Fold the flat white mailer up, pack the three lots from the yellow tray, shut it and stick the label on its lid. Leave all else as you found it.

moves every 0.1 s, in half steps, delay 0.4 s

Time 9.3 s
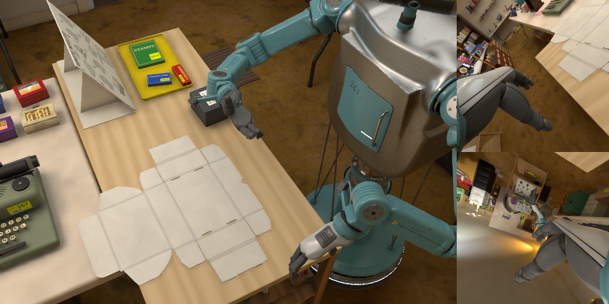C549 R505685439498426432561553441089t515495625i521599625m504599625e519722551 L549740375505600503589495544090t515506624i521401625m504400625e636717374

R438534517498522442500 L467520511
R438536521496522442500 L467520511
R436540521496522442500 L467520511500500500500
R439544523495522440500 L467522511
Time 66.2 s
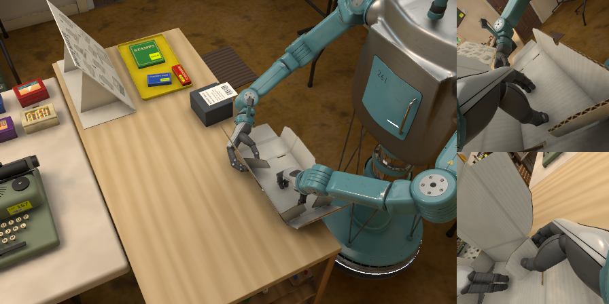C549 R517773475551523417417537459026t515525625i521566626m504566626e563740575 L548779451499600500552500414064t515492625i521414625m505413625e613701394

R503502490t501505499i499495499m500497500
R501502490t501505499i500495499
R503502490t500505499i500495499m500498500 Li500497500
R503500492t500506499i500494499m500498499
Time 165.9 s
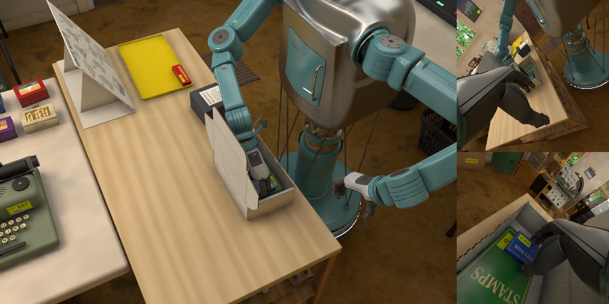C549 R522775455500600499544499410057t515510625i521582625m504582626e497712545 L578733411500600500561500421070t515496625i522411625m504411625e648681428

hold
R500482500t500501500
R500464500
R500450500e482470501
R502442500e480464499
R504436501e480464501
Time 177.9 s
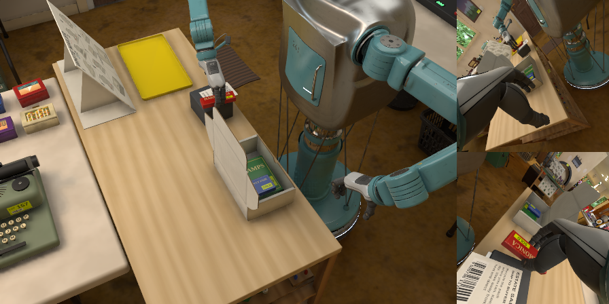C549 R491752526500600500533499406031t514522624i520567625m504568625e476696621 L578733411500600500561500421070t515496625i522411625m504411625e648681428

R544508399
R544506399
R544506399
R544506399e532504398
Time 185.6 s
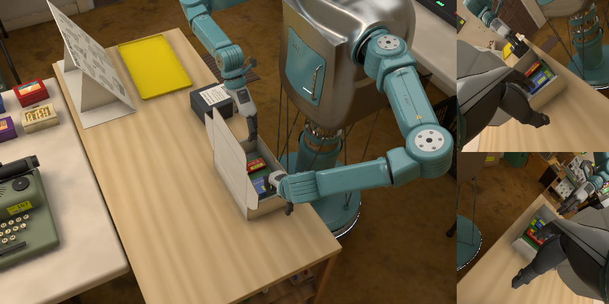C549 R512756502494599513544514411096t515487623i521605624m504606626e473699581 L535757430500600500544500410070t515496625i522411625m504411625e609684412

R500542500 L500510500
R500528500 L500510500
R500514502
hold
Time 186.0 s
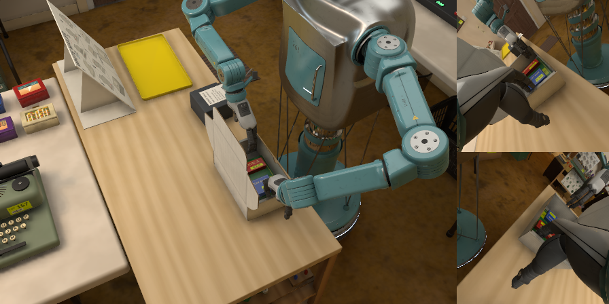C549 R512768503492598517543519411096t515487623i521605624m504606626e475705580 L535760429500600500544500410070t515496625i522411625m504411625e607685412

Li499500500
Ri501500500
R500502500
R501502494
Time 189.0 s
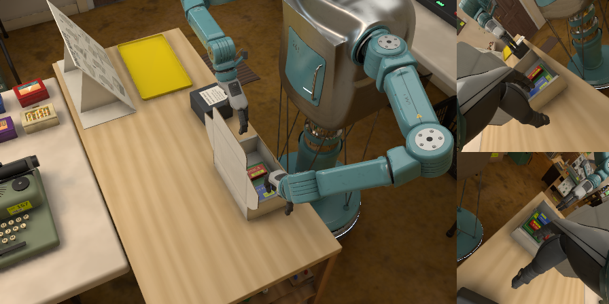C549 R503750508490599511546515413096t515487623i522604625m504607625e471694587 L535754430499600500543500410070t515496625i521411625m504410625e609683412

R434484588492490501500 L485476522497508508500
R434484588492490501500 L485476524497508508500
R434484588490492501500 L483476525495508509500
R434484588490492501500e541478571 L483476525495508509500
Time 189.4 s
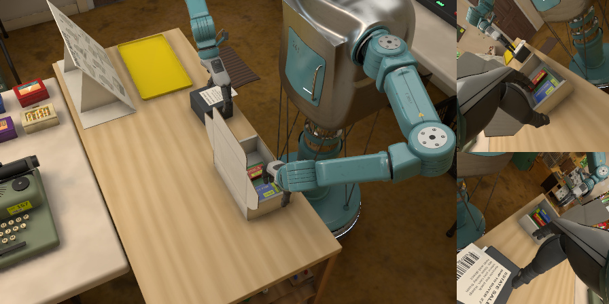C549 R489746527488599503551509415096t515487623i522604625m504607625e472691613 L532749433494600498539501408070t515496625i521411625m504410625e609682412

R434482588492492503500 L485476524497506508500
R439482580492492503500 L487478520497506507500
R463490550494494501500 L490486514499504504500
R486498518 L495494505500502502500
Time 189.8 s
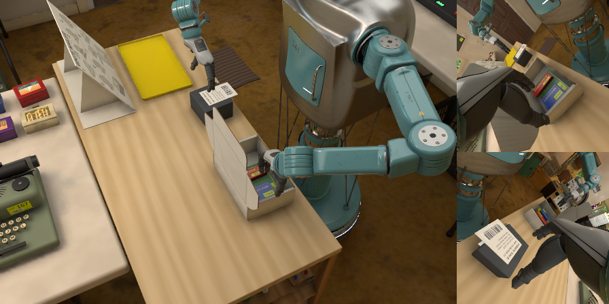C549 R477743544487599496556504417096t515487623i522604625m504607625e481689633 L529745438489599496534500406070t515496625i521411625m504410625e609681412

L500500500
hold
hold
hold
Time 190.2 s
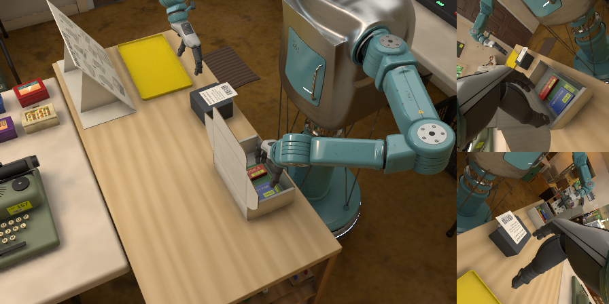C549 R465740560487598489561499420096t515487623i522604625m504607625e488685644 L526740442483598494530500405070t515496625i521411625m504410625e607680412

B499504500
B497514499
B493527498
B490540497
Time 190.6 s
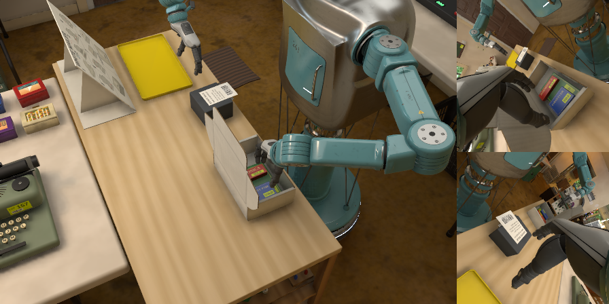C549 R465740560486598489561500420096t515487623i522604625m504607625e488685644 L526740442483598495530500405070t515496625i521411625m504410625e607680412

B488550496
B487555495
B486556495
B487552496
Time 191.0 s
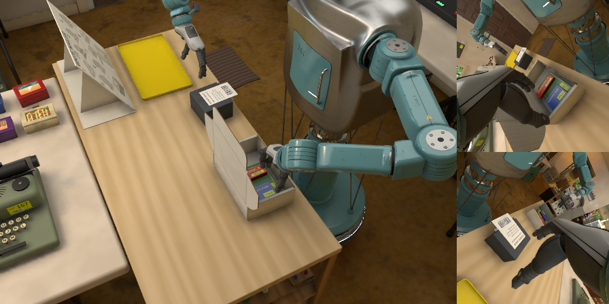C549 R471740554487598489560499420096t515487623i522604625m504607625e493685639 L531740436484598495530500404070t515496625i521411625m504410625e611680407

L500500500 B489545496
B492534497
R496502503 B495521498
R496502503500500500500
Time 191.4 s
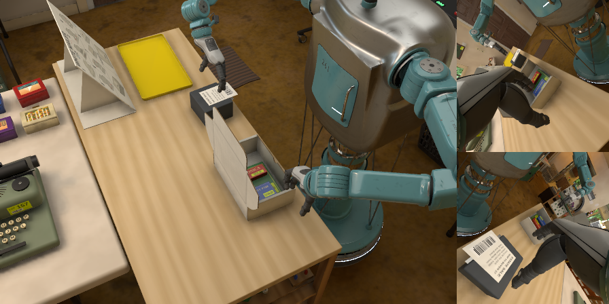C549 R488740536486598490559500419096t515487623i522604625m504607625e510685622 L546740418483598495528500404070t515496625i521411625m504410625e625680388

hold
hold
hold
hold
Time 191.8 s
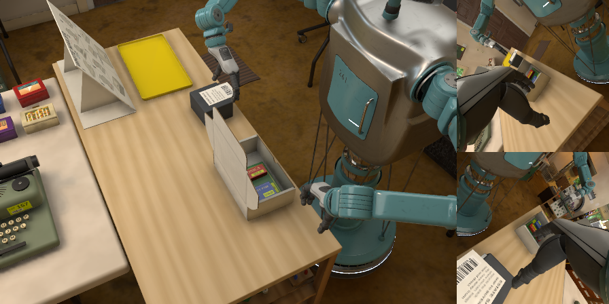C549 R497740527486598490559500419096t515487623i522604625m504607625e521685611 L555740407483598496527500404070t515496625i521411625m504410625e634680376

hold
hold
hold
hold
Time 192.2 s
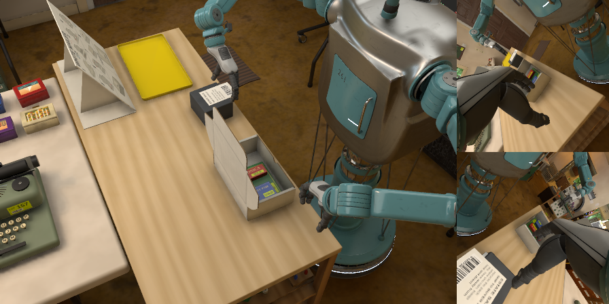C549 R496740527486598490559500419096t515487623i522604625m504607625e521686611 L554740408483598495527500404070t515496625i521411625m504410625e634680376

hold
hold
hold
hold
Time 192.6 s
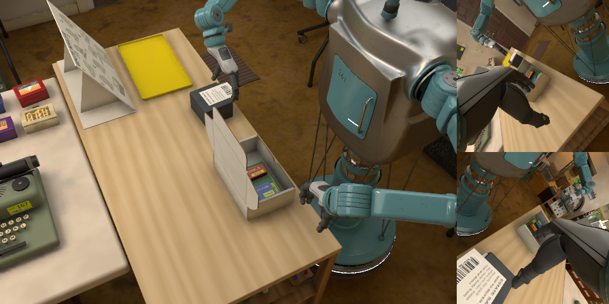C549 R496740527486598490559500419096t515487623i522604625m504607625e521686611 L554740408483598495527500404070t515496625i521411625m504410625e634680376

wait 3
R489494465500486500500t500503501i499497501m500496500 L465494511500512500500t500498500i500504500m500503500
R476488431500472500500t500509502i499491501m500490501 L429488523500524500500t500497500i500503500m500501500
R467488414500468500500t500511501i500489500m500487500 L411486527500528500500t501486500i500510500m500505500
R469488416500468500500t500512500i500490499m500488500 L413486529500528500500t500497500i500501500m500503500
R474486417500470500500t500510500i500491500m500488500 L419484530500526500500t500490500i500507500m500505500
R476488419500474500500t500505500i500495500m500495500 L423488529500522500500t499505500i500497500m499500500
R481494424500482502500t500506500i500496500m500495500e473494411 L429494529500512500500m500499500
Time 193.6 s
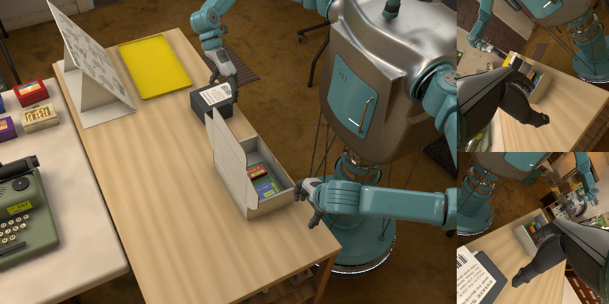C549 R494738520487598488566500425095t515491624i521600626m504603625e515687603 L547739411483598497519500402067t515494625i521413625m504412625e625680376

R486496431500490502500m500499500 L440498529500504500500
R496498442t501515500i500492500m500495500 L454498529498502502500
R503500449t500502500i500498500m500499500 L462500530
R507500454t500498500i500501500 L468500531
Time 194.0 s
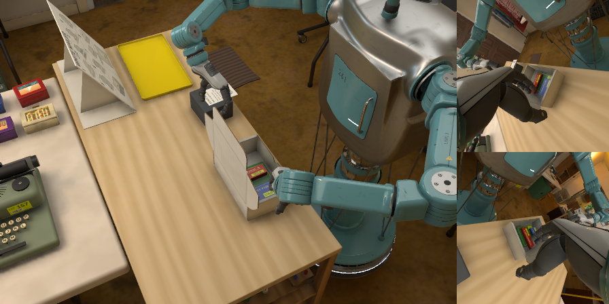C549 R487736502491599486581499442069t515504625i521587626m504588625e505689581 L529736417483599501500501400053t515486625i521419625m504416625e602680381

R508500460 L472500530
R507500477 L485500518
R503500492 L495500505
L500500500
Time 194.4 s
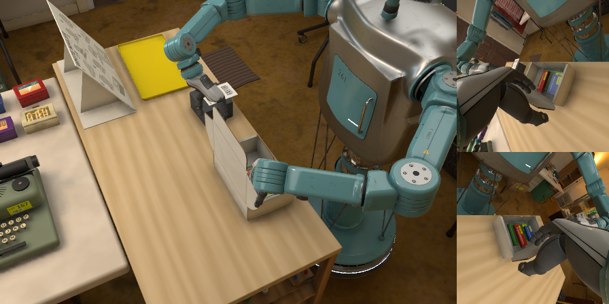C549 R486736489491599486584500446054t516514625i521582625m504585625e502688567 L518736424483599501497500400062t514492625i521415625m504415625e591681386

hold
hold
hold
hold
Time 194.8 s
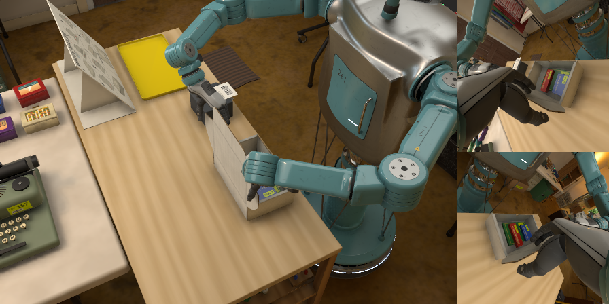C549 R487736483491599486584500446061t515509625i521585625m504585625e501689563 L514736428483598500497500400062t514492625i521415625m504414625e587681388

R498502502
hold
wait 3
Le502524500
Le502544502
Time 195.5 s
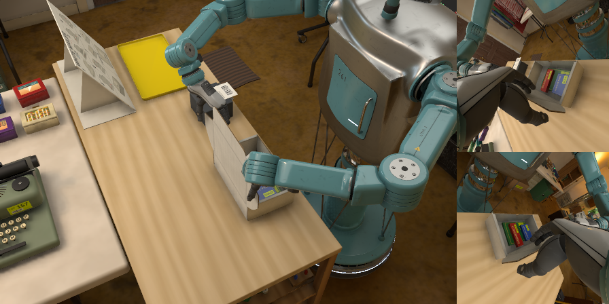C549 R487736484491599486584500446062t515509625i521585625m504585625e501689563 L514736428482598500497500400062t514492625i521415625m504414625e587681388

Le501548504
Le499550508
Le497550510
Le496550515
Le494550517
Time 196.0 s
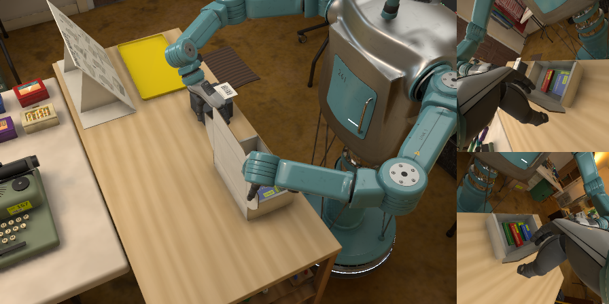C549 R487736484491599486584500445062t515509625i521585625m504585625e501689563 L514736428482598501497500400062t514492625i521415625m504414625e587686389

Le493548521
Le491546524
Le490544526
Le488544530
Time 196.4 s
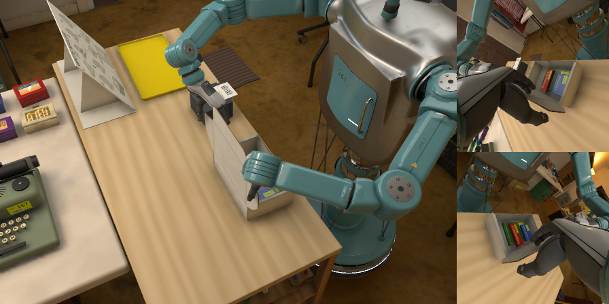C549 R487736484491599486584500445062t515509625i521585625m504585625e501689563 L514735428482598501497500400062t514492625i521415625m504414625e587696391

R502500500500506500500 L500500502500494500500e492540527
R506500499500522500500 L501502506500480500500e508532511
R510502501500534500500 L503502508500468500500
R510502501500538500500 L505502509500464500500
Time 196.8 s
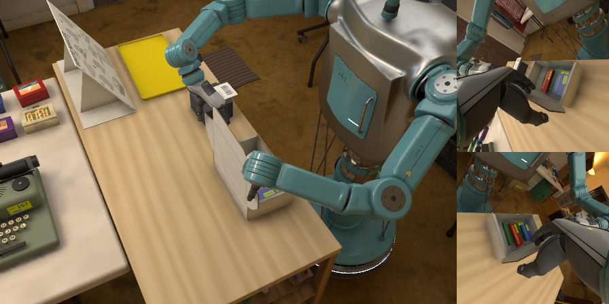C549 R487736484491599486584500445062t515509625i521585625m504585625e501689563 L514736428482598501497500400062t514492625i521415625m504414625e586706396

R510502499498538500500e503490536 L505502509500464500500t501500500
R512502498498538498500 L504504512504464501500m499500500
R514504500495538497500 L506504511507464503500
R516504498491538495500 L506504513509464505500
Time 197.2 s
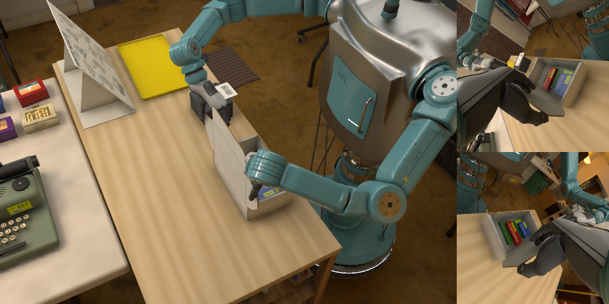C549 R488736484489599487575500434062t515508625i521585625m504585625e502689567 L515736429483598499510500401062t514492625i521415625m504414625e587714398

R516504498489536496500t502502500 L504504516511464506500t503498499e533532503
R516504496489536496500t503502500m499501500 L504506516511464508500e532538511
R517504493488538498500 L503506518509466509500t504497500m498496501
R519504491486538500500t504502500 L501504520508466511500
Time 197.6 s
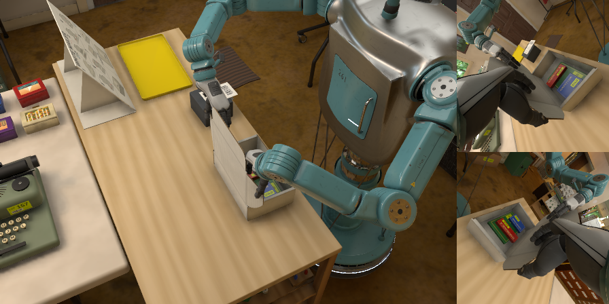C549 R490736484486598490554499416063t513507624i521585625m505585625e503687575 L516736431483598496536502407063t513493624i521415625m505416625e593717396

R519504489484536502500m499502500 L500502524506466513500t504498501m498495501
R522504483484536504500t504502500 L498502527504466514500t504498501m498496500
R525502476489534506500m499503501 L495502533500468514500m498496500
R525502466493526505500 L488502540499476510500t504498500e490538544
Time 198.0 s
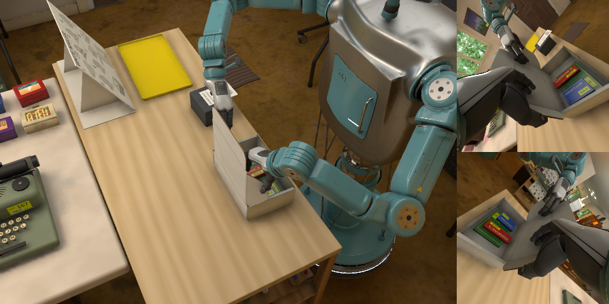C549 R494737483485598486529491405062t513508624i521585625m505584625e504687582 L517737434479598498558511419061t513492624i521415625m505417625e600724397

R518500469t503502501m500501500 L487500534t504498500e480532545
R499496496502492500500t503502501m500499500 L495496505499508496500t504498500
R485492520508476497500 L505492477497524492500m500497499
R478490529510472497500m501499500 L511490464499530490500m501499499
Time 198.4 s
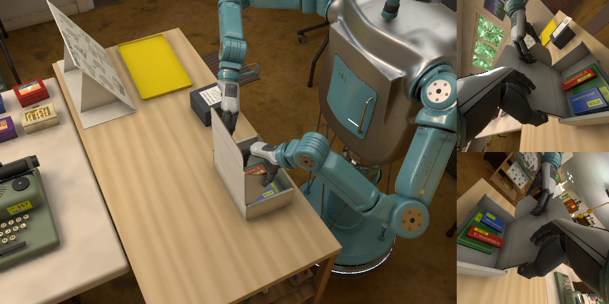C549 R498737479477596481504482402062t515508624i521585625m504586625e505689583 L517737439471595494575519436062t514492624i521415625m503415626e605730401

R479482535507474495500 L517482463499528490500t500498500m502502500
R487466546503482495500t500502500e511470537 L531466463499518494500t499498500
R494452557502490498500e517470550 L543452463499508496500
R503446562t498499500 L551448462t498500500m500501500
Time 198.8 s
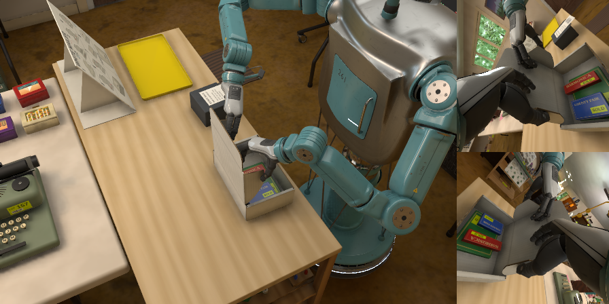C549 R499737478478596482508483402062t517508625i521585625m503586626e505688582 L516736441471596494572518433063t518492624i521415625m502412626e602732404

R504454554 L544456467t498501500
R500474530 L524476484
L508492497t499501500
Lt499501500
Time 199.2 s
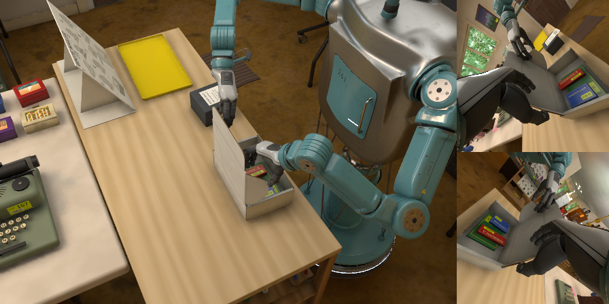C549 R496730487482597482521486403060t517510625i521585625m504586626e507682590 L522729433475597497563514424061t518490624i521415625m504414625e604725397

hold
hold
hold
L498502500
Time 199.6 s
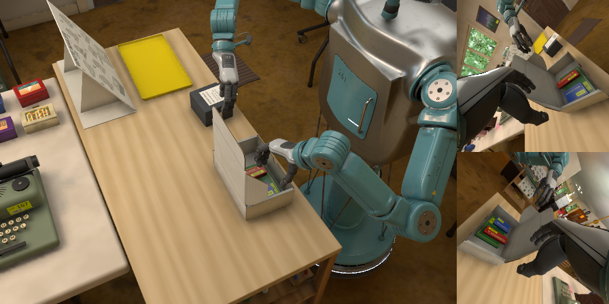C549 R497724495483597482521486403061t516509625i521585625m504586626e510680596 L529723429475597497563514423061t516491624i521415625m504414625e607723393

hold
hold
hold
Le512480482
L498500500500502500500e523454462
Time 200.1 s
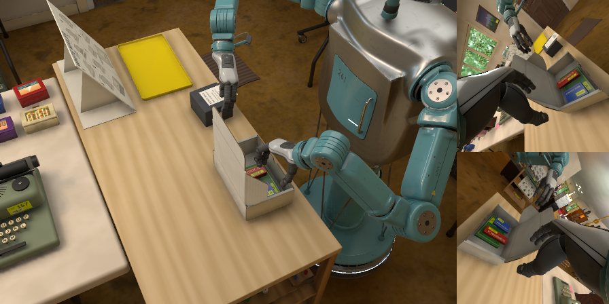C549 R497724495483597482521486403061t516509625i521585625m504586626e510680596 L528723429476597497563514424062t515491624i521415625m504414625e607723393

L500498500e526440456
Le526438460
L500500500e523438464
Le520440471
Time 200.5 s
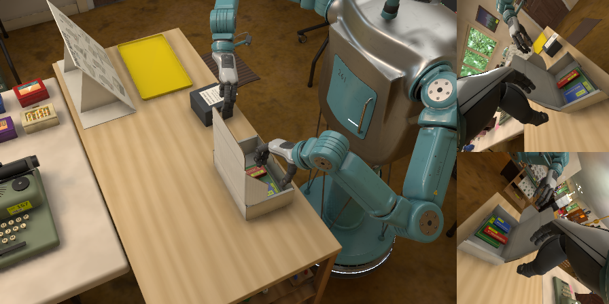C549 R497724495483597482521486403061t516509625i521585625m504586626e510680596 L528724429476597497563513423062t515491624i521415625m504414625e607721392

Le517442475
Le515442480
Le510448484
Le510448486
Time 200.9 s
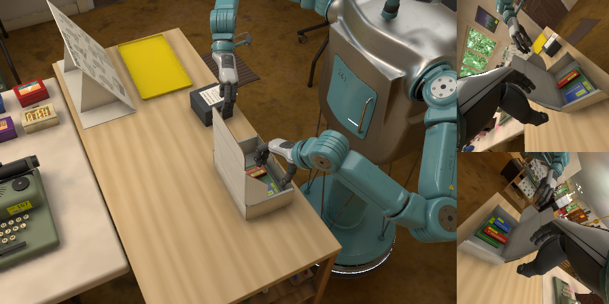C549 R497724495483597482521486403061t516509625i521585625m504586626e510680596 L528724429476597497562513423062t515491624i521415625m504414625e612708383

Le508448489
Le507448491
Le505450493
Le505452495
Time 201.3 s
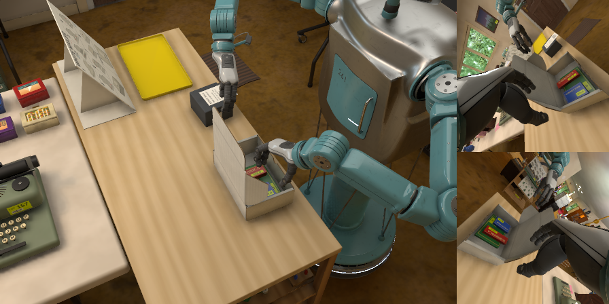C549 R497724495483597482521486403061t516509625i521585625m504586626e510680596 L528724429476597497563513423062t515491624i521415625m504414625e615696379

Le504454497
Le502454500
Le498452502
Le497450505
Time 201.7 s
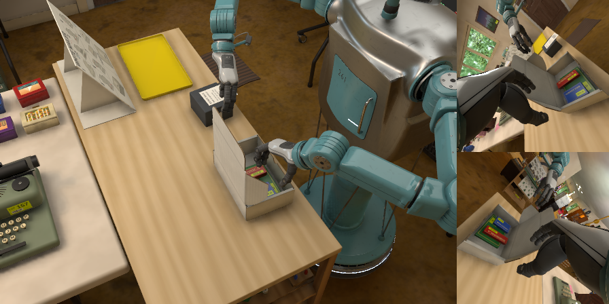C549 R497724495483597482521486403061t516509625i521585625m504586626e510680596 L528724429476597497563514423062t515491624i521415625m504414625e616684377

Le499452504
Le495452507
R500500500499504494500t499502500i500496500m500496500e500500500 L500500500506496499500t500496500i500504500m500504500e499460506
R496500501493518479500i500495500m500495500 L500498498521482495500t500495500i500505500m500505500e505484503
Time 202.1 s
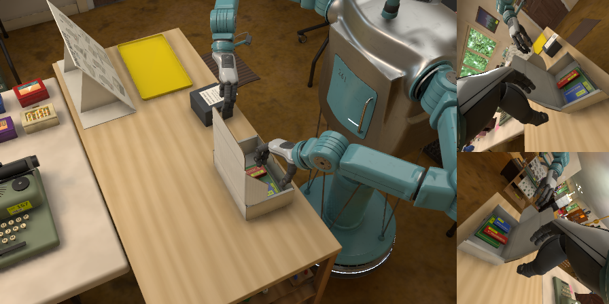C549 R497724495483597482521486403061t516509625i521585625m504586626e510680596 L528724429476597497563514423062t515491624i521415625m504414625e616674377

R494502501487530466500t500503500i500495500m500495500 L499502494537470489500i500505500m500505500
R492502501484536460500i500495500m500495500 L499500492542466486500t500496500i500504500m500505500e517514493
R492504503486536458500t500503500i500497500 L499500494542464486500t500499500i500501500m500501500e515510494
R486510504486536458500 L499504494542464486500t500490499i500507499m500503499
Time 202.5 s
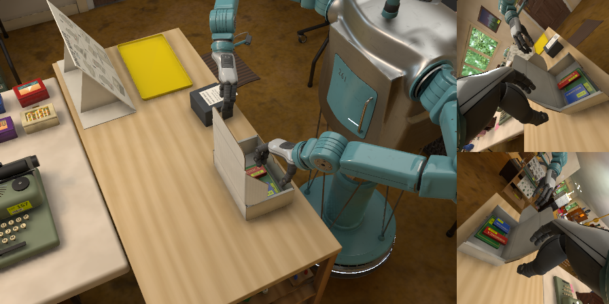C549 R497724494486597482518484403059t515509625i521583625m504584626e510679596 L528723429476597500565516426058t515490625i521417625m504416625e616664378

R478518503484536458500t500503500 L494510489542466486500t500498500i500501500m500502500
R468528505484536460500t500500499 L489520477542466486500t500491499i500506500m500505500
R460536506486536460500t500506499i500495499m500497499 L484532470540464486500t500503500i500498500m500501500
R460538504486536458500t500502500i500499500m499500500 L479538469541464488500t500503500i500498500m500499500
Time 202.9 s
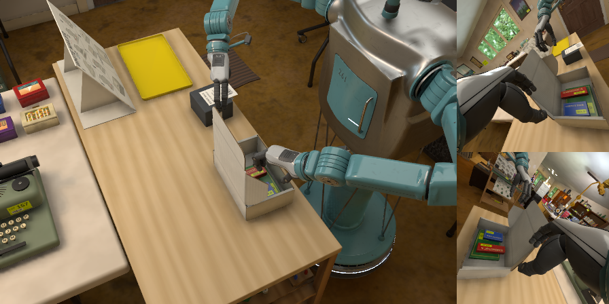C549 R496724495509596472486473405050t515512625i521578625m505578626e513682600 L528723428483595525583527452050t515486624i521421625m504421625e619666377

R466534503484536458500i500501500 L480538471543464488500e500536498
R472532502484536460500m500501500 L482536472543464488500e498528498
R476528501486536460500 L482532476540466486500e496528501
R480528501486536458500 L485532478542466486500e498530500
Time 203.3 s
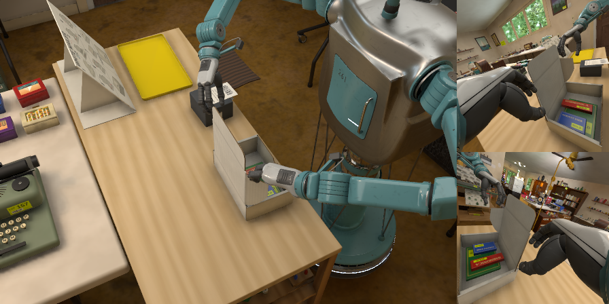C549 R489730495528585456452472416045t515516624i521575625m504576625e514687602 L525728424484585549595527484041t515481624i521425625m504424625e621673376

R482526499484536460500 L485530480543464488500
R482528501486534460500 L487534482542464486500
R484520500487530464500 L488526484537468489500
R492514499493518479500 L493514491521482493500
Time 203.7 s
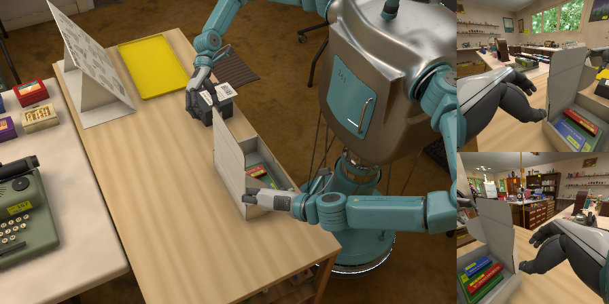C549 R484736495538569438425483436046t515516625i521577625m504577625e515692603 L521735419476569569597517517046t515484624i521423625m504423625e621680376

L497504496
hold
hold
R512500486 L494500517
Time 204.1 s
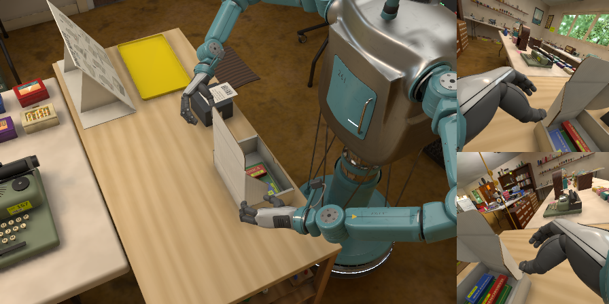C549 R481740494538550423410501456046t515516625i521577625m504577625e516695603 L518740416464550579591499542046t515484624i521423625m504423625e622688376

R522500471 L489500534
R527498466 L490500540
R528498470 L496498541
R530500473e479462469 L498498543
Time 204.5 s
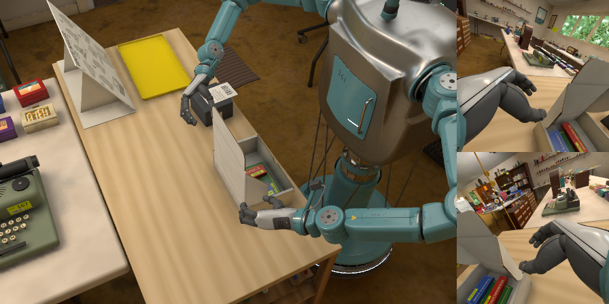C549 R480741494538550422410501457046t515516625i521577625m504577625e516695602 L517740416464550579590498543046t515484624i521423625m504423625e622689376

R530500473 L496498541
R526502468 L488500540
R517502465 L483500535
R509502476t502500499 L489500522
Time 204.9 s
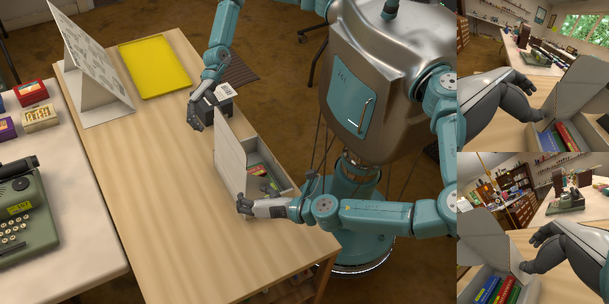C549 R486740487538550422410501457046t514516625i521577625m504577625e511687597 L516740425464550579590498543046t515483624i521423625m504423625e618689377

R505500491 Lt502500501
hold
Rt502500500 L498500502
R500500498t501502501i500498500m500497500 Lt502497500i500502500m500503500
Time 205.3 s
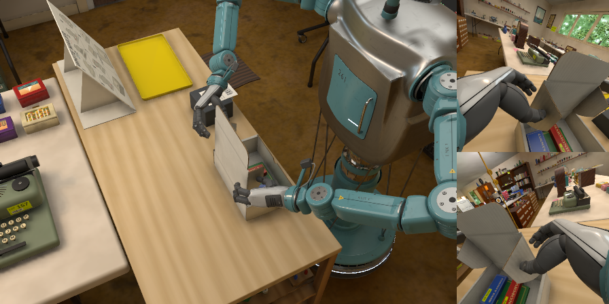C549 R491741480538550422410501457046t514516625i521577625m504577625e507681590 L513740432464550579591498542046t514484624i521423625m504423625e614690378

R503500492t501508501i500492500m500492500 L495500507t501491500i500508500m500508500
R506500485t501511500i500488500m500488500 L492500513t501487499i500511500m500512500
R507502481t501511500i500489500m500490500 L490502518t500489500i500511500m500511500
R507502481t501504499i500499499m500500499 L490502518t501495499i500501500m500500499
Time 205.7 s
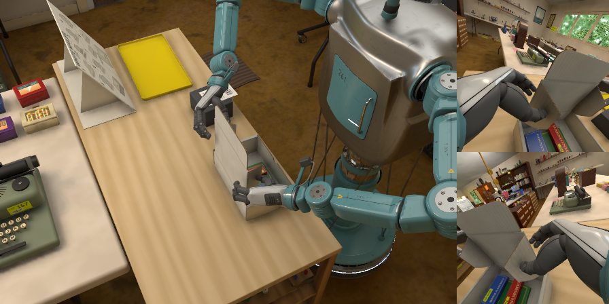C549 R491741480538550422410501457046t514517624i521577625m504577625e507681589 L513740433464550579591498542046t514484625i521423625m504423625e613690378

R506502485 L492502513
R504500487t501505499i500497499m500498499 L492500511t501494498i500504499m500502499
R503500490m500496500 L493500507
R501500490 L493500507i500505499
